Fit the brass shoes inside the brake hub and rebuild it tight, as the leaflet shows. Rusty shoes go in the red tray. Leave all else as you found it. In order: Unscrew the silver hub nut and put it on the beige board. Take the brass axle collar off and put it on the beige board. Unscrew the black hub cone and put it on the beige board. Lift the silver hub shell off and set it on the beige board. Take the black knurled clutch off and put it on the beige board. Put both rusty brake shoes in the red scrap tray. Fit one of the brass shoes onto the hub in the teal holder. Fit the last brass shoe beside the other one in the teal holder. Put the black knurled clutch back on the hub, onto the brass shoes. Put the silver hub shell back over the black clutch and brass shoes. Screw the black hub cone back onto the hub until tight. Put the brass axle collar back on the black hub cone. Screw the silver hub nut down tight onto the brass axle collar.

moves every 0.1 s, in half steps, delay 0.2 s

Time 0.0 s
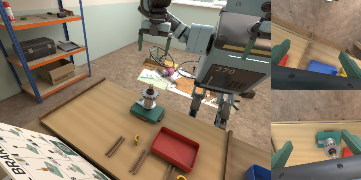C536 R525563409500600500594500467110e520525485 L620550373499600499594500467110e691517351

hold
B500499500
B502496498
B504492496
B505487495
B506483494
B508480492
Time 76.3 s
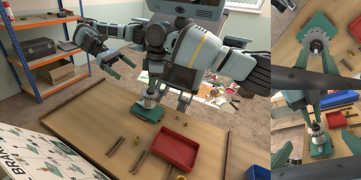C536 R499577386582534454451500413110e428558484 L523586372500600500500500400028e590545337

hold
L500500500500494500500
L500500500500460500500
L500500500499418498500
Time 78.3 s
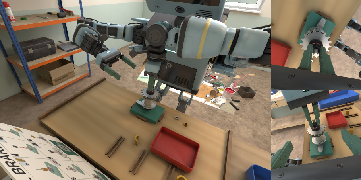C536 R499577386582534454451500413110e428558484 L522586372499600500512500599016e594525343

L502500499499392498500e502466518
L502500499499392498500
L502500499499392498500
L502500499499392498500e499466524
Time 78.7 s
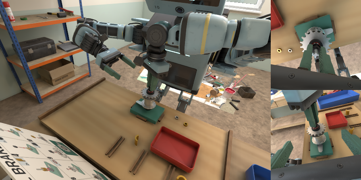C536 R499576386582534454451500413110e428557484 L522586372499600500437500578016e594519346

L502500499499392498500
L502500499499392498500
L502500499501392497500e496464531
L502498499501398497500
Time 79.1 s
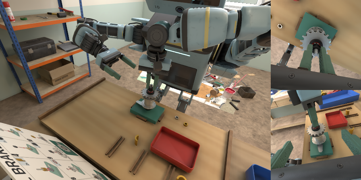C536 R499577386582534454451500413110e428558484 L522586372499600500400499508016e595512351

L502498499499434498500
L502500499499474498500
hold
hold
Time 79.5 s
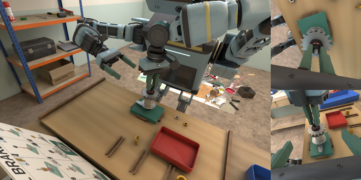C536 R498577386582534454451500413110e428558484 L522586372499600500413499451016e594507355

L502500499499500498512
hold
hold
L500498500500502500500
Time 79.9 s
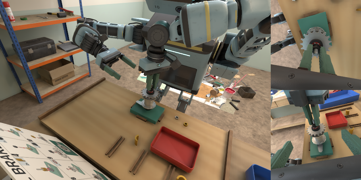C536 R499577386582534454451500413110e428558484 L523586372500600500414500450025e594507356

L498498501500506500500
L498500501500542500500e500544462
L501502502500584500500e500586432
L501502497500604500500
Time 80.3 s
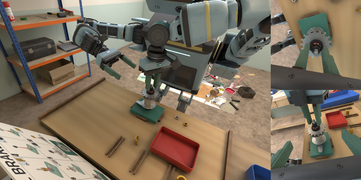C536 R499577386582534454451500413110e428558484 L523585372500600499411500455028e594510353

L501500497501606502500
L498500501501606502500
L501500502502608499500
L500500500502608499500
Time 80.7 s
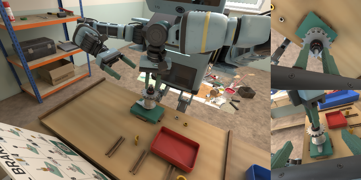C536 R499577386582534454451500413110e428558484 L523585372500600500404500528028e594523344

L499500498500608500500
L500502500501608502500
L501502502501608502500
L500500500500608500500e497516495
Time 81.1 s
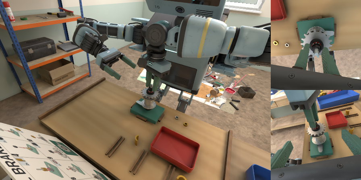C536 R499577386582534454451500413110e428558484 L523585372500600500454500589028e593530341

L500500500500608500500e497504499
L498500501500608500500
L498500501503608501500
L500500500502608499500
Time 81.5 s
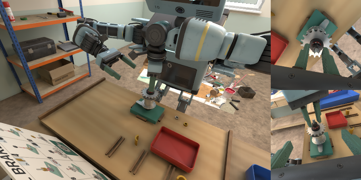C536 R499576386582534454451500413110e428557484 L523586372500600499532501595028e592533340

L500500500500608500500e497518495
L501500502501608502500
L501500502503608501500
L500502500500608500500
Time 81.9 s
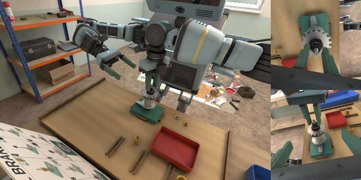C536 R499577386582534454451500413110e428558484 L522585372500600499591500542028e591538338

L499502498500608500500e496514498
L498500501500608500500
L500500500500608500500
L500500500502608499500
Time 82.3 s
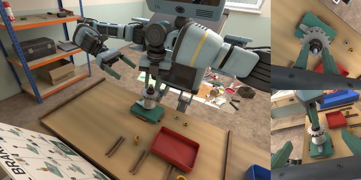C536 R499577386582534454451500413110e428558484 L523586372500600500593500464028e590543337

L500500500502608499500e493514500
L500500500501608502500e504494500
L500500500501602502500e506486501
L500498500500568500500
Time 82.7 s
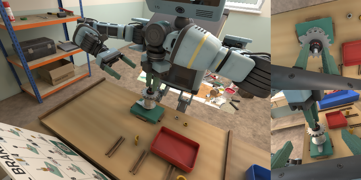C536 R499577386582534454451500413110e428558484 L522586372500600500539500408028e590545337

hold
L500500500500504500500
hold
L500500500500500500472
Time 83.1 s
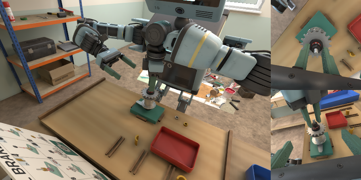C536 R499577386582534454451500413110e428558484 L522585372500600500499500400028e590544337

hold
hold
hold
L500500500500494500500
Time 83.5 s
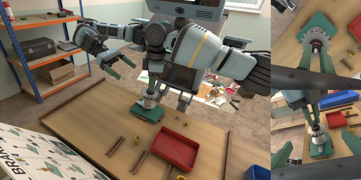C536 R499577386582534454451500413110e428558484 L522586372500600500499500400017e590544337

L500500500500460500500
L500500500500420500500
L500500500499400498500
L500500500499396498500e505476504
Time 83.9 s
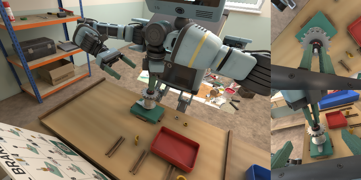C536 R499577386582534454451500413110e428558484 L522586372500600500519500402016e590543337

L500500500500396500500
L500500500498396501500
L500500500499396498500
L502500499499394498500e506476506
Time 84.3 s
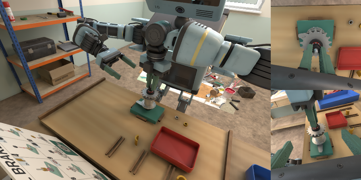C536 R499577386582534454451500413110e428558484 L522585372500600500582500443016e591539338

L502500499499394498500
L502500499499396498500
L502502499499396498500
L502502499499394498500e504472510
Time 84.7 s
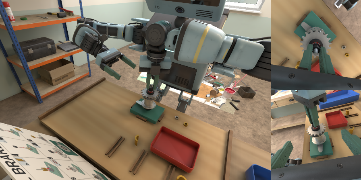C536 R498577386582534454451500413110e428558484 L522585372500600500598500518016e592535339

L502502499499394498500
L502502499499396498500
L502502499498396497500
L502502499498396497500e502468515
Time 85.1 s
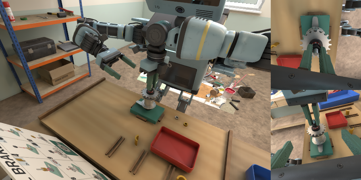C536 R499577386582534454451500413110e428558484 L522585372499600500557500582016e593529341

L502502499499394498500
L502502499499394498500
L502502499499396498500
L502502499499396498500e503468517
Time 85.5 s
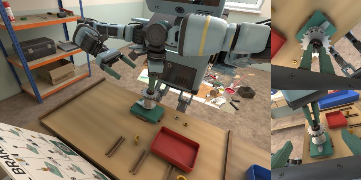C536 R499577386582534454451500413110e428558484 L522585372499600500482500598016e594523344

L502502499499396498500
L502502499501394497500
L502502499501394497500e499466524
L502502499498396497500
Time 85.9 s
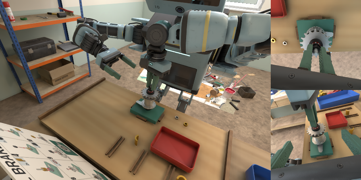C536 R499577386582534454451500413110e428558484 L522585372499600500419499558016e595517347

L502502499498398497500e497486511
L502502499499402498500
L501498497499434498500
L502494499499474498500e501502497
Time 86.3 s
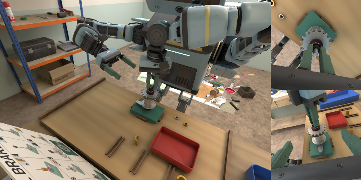C536 R498577386582534454451500413110e428558484 L523585372500600500401500485016e595512351

L502494499500494500500
hold
hold
hold
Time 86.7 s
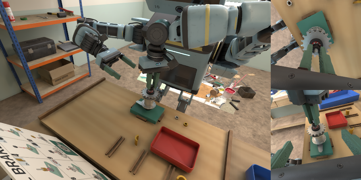C536 R498577386582534454451500413110e428557484 L523585372500600500407500464016e595512350

R511518495500500500464 L500480500e502506496
R523538488 L502460499499502498500e505512490
R534562483 L502446496500506500500e508516486
R541576482500502500500 L506446494500508500500e507522481
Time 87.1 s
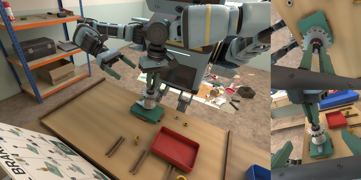C536 R500579385582534454451500413099e428559482 L523582372500600500407500464016e596514349

R551578476 L515464491500510500500e516528476
R558568471 L526486481500512500500
R558552469 L540514473502516499500
R557534467 L552536466502522499500
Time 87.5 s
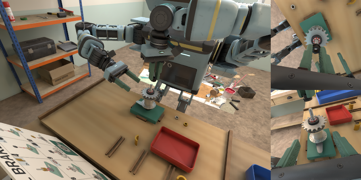C536 R510595381582534453450500413074e429564471 L525573371500600500404500470016e599518345

R555524468 L557556462500526500500
R549520472e516496438 L558568461500530500500
R536514478e512496455 L555578464500530500500
R524510485e508500471 L550582467500530500500
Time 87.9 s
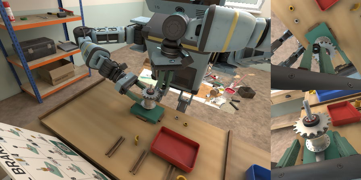C536 R522602374581534453450500413074e431566457 L536582363500600500401500487016e611526338

R513506494e505500485 L545586470500530500500
R503502498e503500493 L540586473500530500500
Re498496501 L532586480500528500500
L522578486500524500500
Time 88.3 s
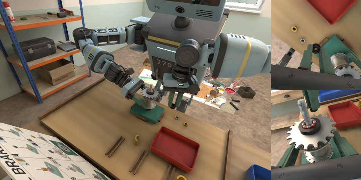C536 R527604371581534453450500413074e432566453 L546600356500600500400500510016e621537334

L512560493500516500500
L503540498500508500500
L500526500
L500518500
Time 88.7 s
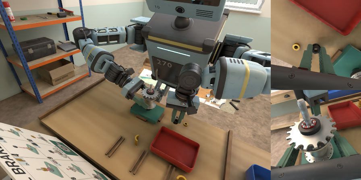C536 R526604371581535453450500413074e432565453 L551615353501600500403501525016e623545332

hold
hold
R500500500499500498460 L500502500500500500532
R500500500499500498460
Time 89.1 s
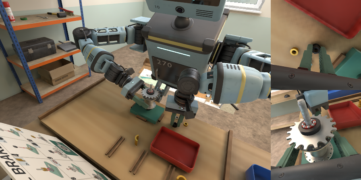C536 R527604371581534453450500413074e433565453 L551618353500600500403500525016e623546332

R500500500500500500460
R500500500500500500460
R500500500500500500460
R500500500500500500490
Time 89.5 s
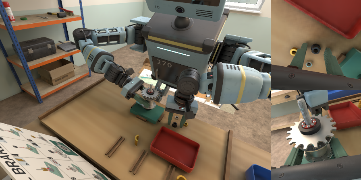C536 R526604371581534453450500413040e432566454 L551618353500600500403500526048e623546332

R500498500500500500490 L500500500
R500484500500500500490
R500464500
R500446500
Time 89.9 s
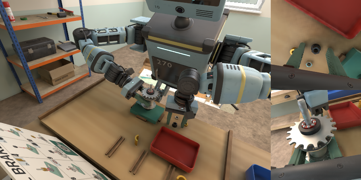C536 R526604371581534453450500413040e432565453 L551618353500600500403500526048e623546332

R501438502
R501438502
R500438500
R498440501
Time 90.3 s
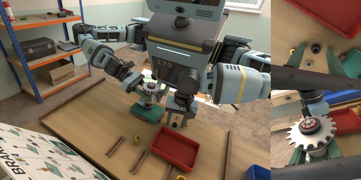C536 R527593371581534453450500413040e432556454 L551618353500600500403500526048e623546332

R498440501
R501440502e504460507
R500440500e506460506 L500496500
R495444503 L500480500
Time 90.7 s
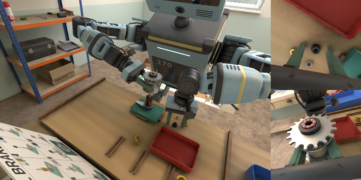C536 R526580371581534453450500413040e433548456 L551618353500600500403500526048e623546332

R488452507 L501458502500502500500
R480464513 L495432503500510500500e505462508
R471484518 L486416508500518500500
R461504524 L474408519500526500500
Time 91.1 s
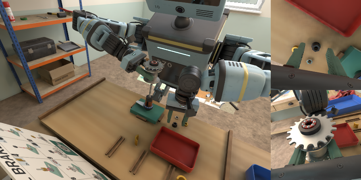C536 R525569372581534453450500413040e433543460 L551612353500600500404500527048e623542333

R451520528 L460408527500532500500
R445540532 L452414532500534500500
R443554533 L445420536500534500500
R448564530e491542550 L438424541500532500500e434458522
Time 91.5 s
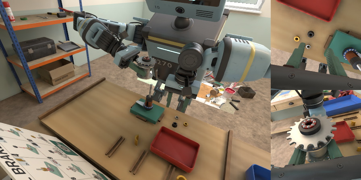C536 R516572378581534453450500413040e429551471 L544592358500600500411500546048e616533335

R453568527 L436432545500532500500e431460526
R458572524 L438450543500530500500e429474525
R463578520 L442470539500526500500e435488521
R470580516 L457498529501520502500e452500513
